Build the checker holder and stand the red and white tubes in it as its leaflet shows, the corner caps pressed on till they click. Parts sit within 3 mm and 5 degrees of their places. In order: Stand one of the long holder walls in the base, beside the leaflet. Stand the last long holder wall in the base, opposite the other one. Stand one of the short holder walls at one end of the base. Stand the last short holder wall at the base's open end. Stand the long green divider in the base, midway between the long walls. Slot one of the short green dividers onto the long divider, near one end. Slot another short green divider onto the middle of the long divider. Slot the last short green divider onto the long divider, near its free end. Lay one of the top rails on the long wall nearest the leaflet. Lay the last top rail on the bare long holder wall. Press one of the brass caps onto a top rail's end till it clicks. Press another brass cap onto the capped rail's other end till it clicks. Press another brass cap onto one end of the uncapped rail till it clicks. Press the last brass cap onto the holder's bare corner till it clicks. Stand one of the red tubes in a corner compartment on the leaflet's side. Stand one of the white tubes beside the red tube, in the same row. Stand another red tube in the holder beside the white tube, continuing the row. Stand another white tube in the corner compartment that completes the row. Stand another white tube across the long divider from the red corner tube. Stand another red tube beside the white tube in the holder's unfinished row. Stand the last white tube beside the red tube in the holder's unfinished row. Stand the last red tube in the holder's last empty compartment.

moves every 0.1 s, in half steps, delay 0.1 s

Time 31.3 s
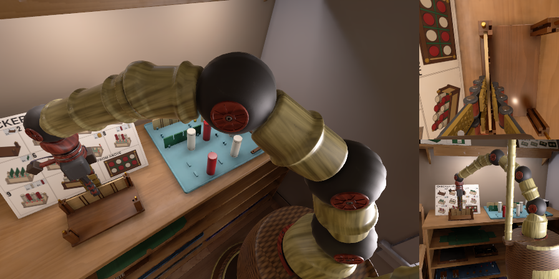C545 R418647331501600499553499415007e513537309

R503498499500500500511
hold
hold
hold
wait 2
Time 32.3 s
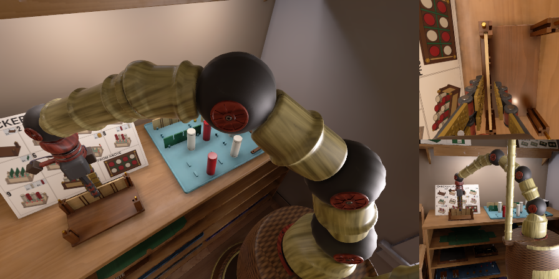C545 R418645331501600499553499415018e514536309

R519434518
R537432543
R553440567
R566448584
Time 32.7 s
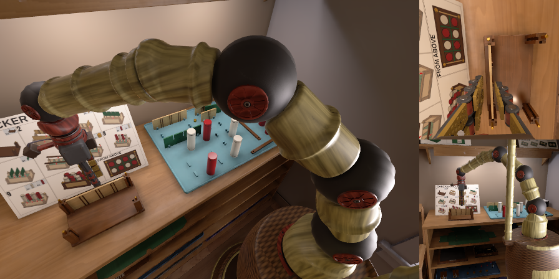C545 R423632338500600499553499415026e522529312

R572458590501498498500
R572468594
R568476596
R562484602
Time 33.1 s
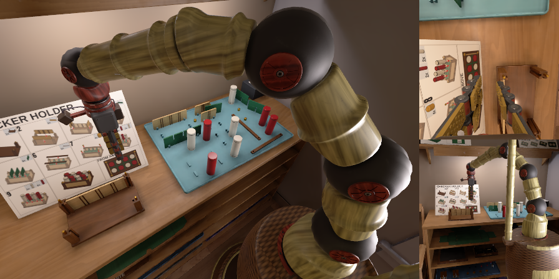C545 R438624358500600499554499416026e532525318

R560494606
R554504609
R547512612
R542520613
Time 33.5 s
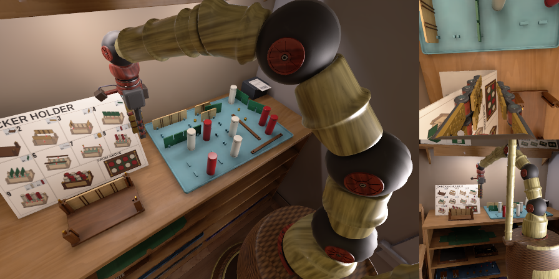C545 R450624382500600498554498416026e534526328

R538526611
R536530612
R532532610
R531532605
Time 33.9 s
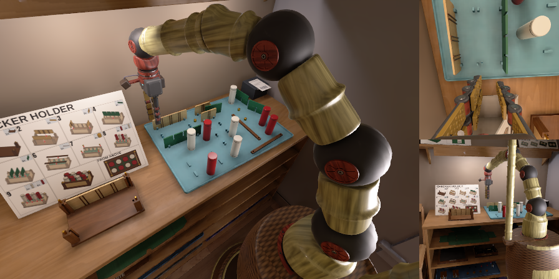C545 R457631407501600498554498416026e533534342

R527530595
R523526579
R518522560
R512518535
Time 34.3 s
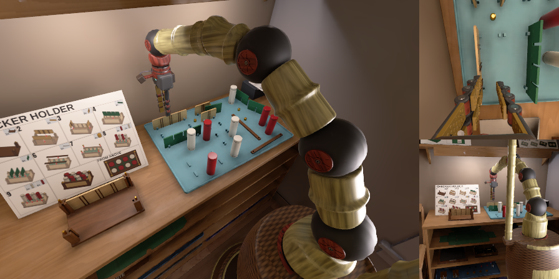C545 R462637425501600498554498416026e532541351

R507514516
R502504504
hold
R501496498502498501500
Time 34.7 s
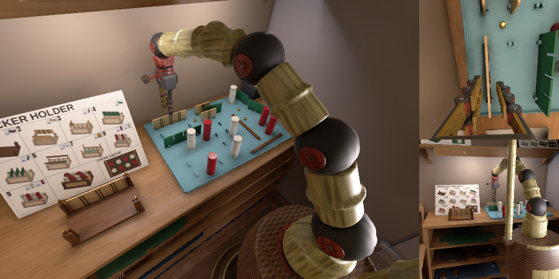C545 R463640431501600499554498416026e531544355

hold
hold
R503508499
R503520499
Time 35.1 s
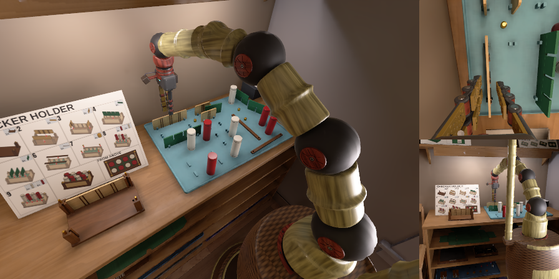C545 R463641431500600499555499416026e531544354

R502530497
R501532498
R503524499502500501500
R503514499502500501474
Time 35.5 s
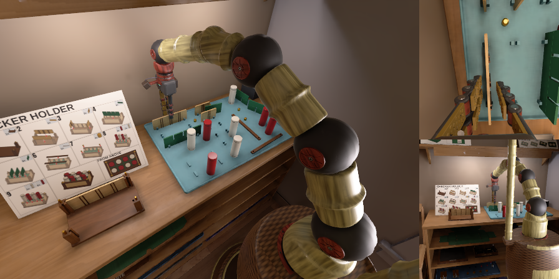C545 R463648430501600499555499416026e530546355

hold
R504500498
hold
hold
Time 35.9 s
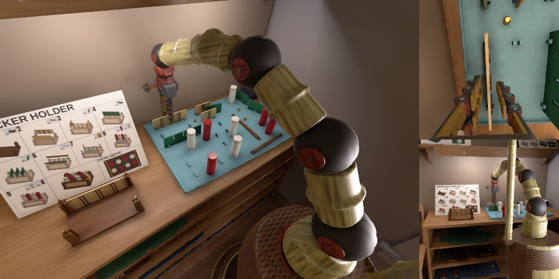C545 R463649430500600500555500416026e530546355

hold
hold
hold
hold
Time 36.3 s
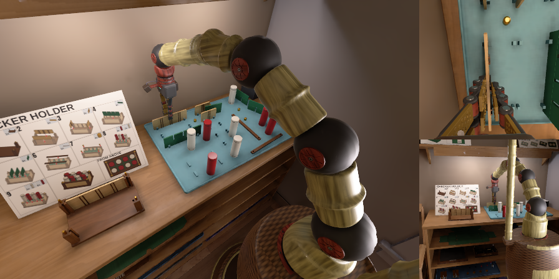C545 R463649430500600500555500416008e530546355

hold
R503492499
R503478499
R502462497
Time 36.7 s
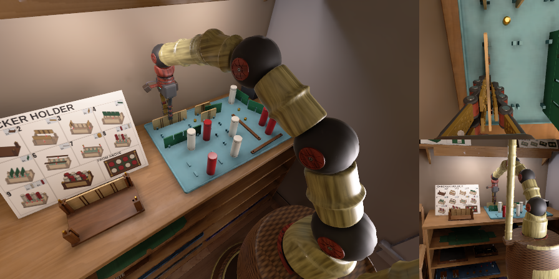C545 R463649430500600500555500416007e530546355

R503446488500498500500
R503438472500492500500
R503440444500476500500
R502452418500460500500
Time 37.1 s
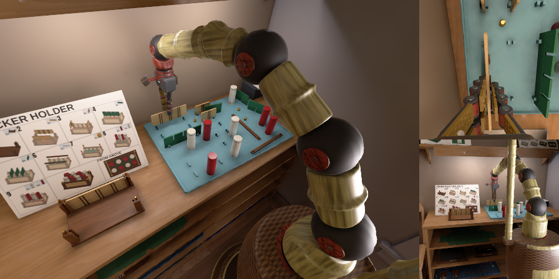C545 R463638426500600500559500419007e533539349

R502466410498448499500
R502476415498440499500
R503484420498436499500
R503486420498436499500
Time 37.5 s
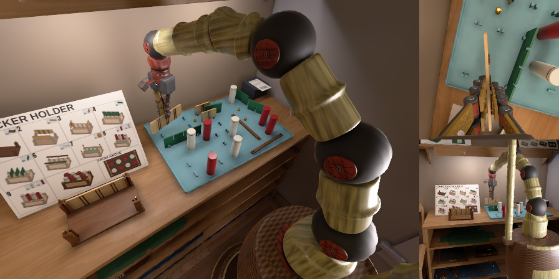C545 R463632407500600501586500449007e538529337

R504484419498436499500
R503482420498436499500
R503484420498436499500
R501486419498436499500
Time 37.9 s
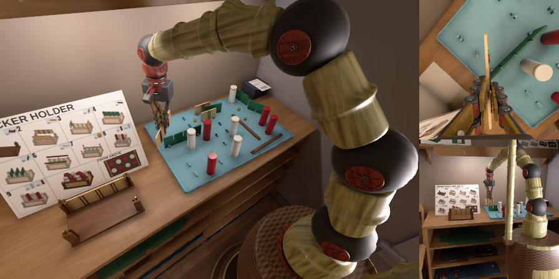C545 R464629390500600500600500496007e542523326

R501484419498436499500
R500484421498436499500
R499486420497436501500
R496486421497436501500
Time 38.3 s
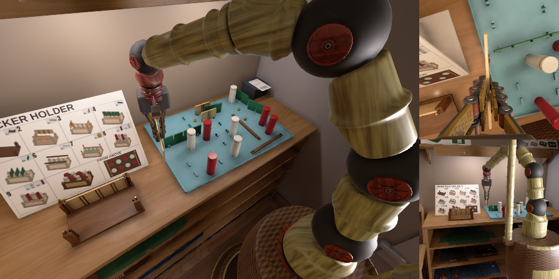C545 R463626372501600501590499544007e546518317

R491486420498436499500
R489488421498436499500
R483490423498436499500
R478488424499438502500
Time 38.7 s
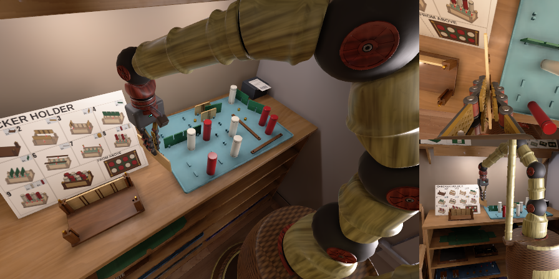C545 R461625355501600500558499581007e548516310

R472488425499438502500
R470490426497436501500
R463494429498436499500
R458496433500436500500
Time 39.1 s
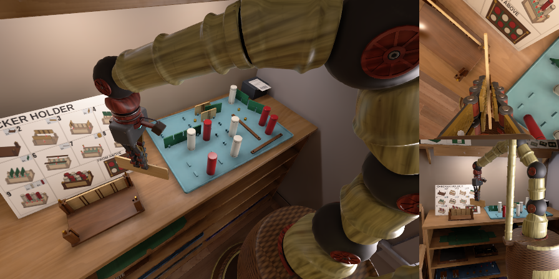C545 R454623338501600500514500599007e546516305

R455496436499436502500
R452496436497438501500
R448502432497442501500
R442508429499450502500
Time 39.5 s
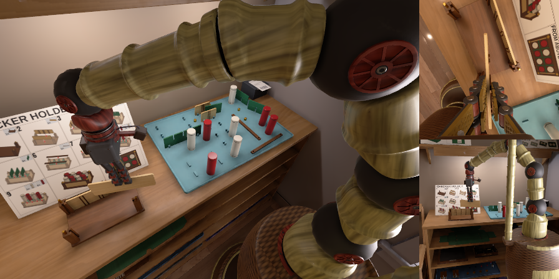C545 R444623324501600500466500594007e539518301

R451518438499468502500
R464524455499484502500
R482524475
R494516490499498502500
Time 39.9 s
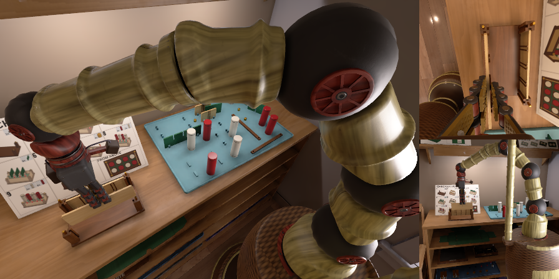C545 R434628312502600500447501585007e531522299

R502506497
R503500499
hold
hold
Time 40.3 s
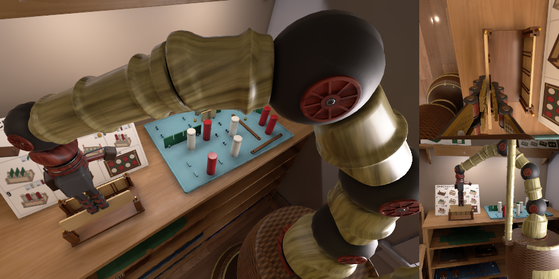C545 R433630311501600500446501584007e531523299

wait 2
R500496500502502501500
R500498500
R503502499
R503504499
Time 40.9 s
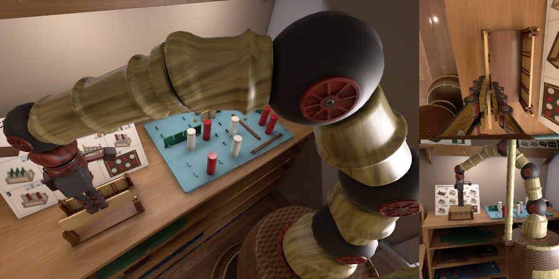C545 R433631311501600500447500585007e530523299

R503504499
hold
hold
hold
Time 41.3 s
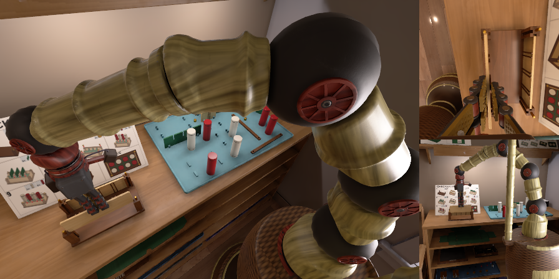C545 R433632311501600500447500585007e530523299

R503504499
R503516499
R503528499
R503536499
